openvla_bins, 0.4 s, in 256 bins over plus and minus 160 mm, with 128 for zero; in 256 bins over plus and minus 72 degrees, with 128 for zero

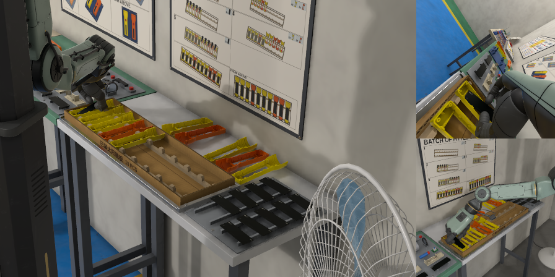R -321 -94 1991, 22 72 65, -63 -40 66, 10, tips 22 36 128, 24 76 131, 8 54 76, -13 52 67. Base. Camera 870, 2 -89 -46

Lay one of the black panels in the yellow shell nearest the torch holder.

128 128 128 128 128 128 18 128 125 129 127 131 130 128 128 128 128 128 128 128 128 128
